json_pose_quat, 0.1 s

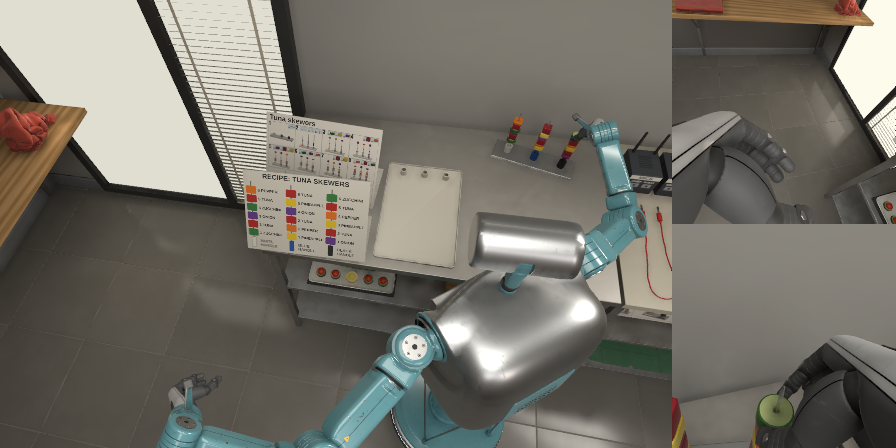R 467 -703 183, 45 7 -89, 15 -99 0, 19, tips 15 24 124, 15 70 125, 6 45 65. L 218 684 340, 37 -64 -67, -52 -74 42, 36, tips 15 -21 125, 21 -72 126, 4 -72 125. Base. Camera -176 470 1433, 49 -19 -85, -45 -89 -6
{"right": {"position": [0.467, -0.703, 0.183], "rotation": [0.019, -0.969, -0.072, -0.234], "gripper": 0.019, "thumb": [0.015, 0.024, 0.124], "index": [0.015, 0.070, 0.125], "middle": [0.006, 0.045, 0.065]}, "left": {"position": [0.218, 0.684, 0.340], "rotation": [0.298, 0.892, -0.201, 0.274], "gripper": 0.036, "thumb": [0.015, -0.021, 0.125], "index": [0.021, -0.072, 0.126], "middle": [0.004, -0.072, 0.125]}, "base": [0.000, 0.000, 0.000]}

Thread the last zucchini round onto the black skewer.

{"right": {"position": [0.467, -0.703, 0.184], "gripper": 0.016, "thumb": [0.015, 0.025, 0.124], "index": [0.015, 0.069, 0.125], "middle": [0.006, 0.045, 0.066]}, "left": {"thumb": [0.015, -0.022, 0.125], "index": [0.021, -0.073, 0.126], "middle": [0.005, -0.073, 0.125]}}
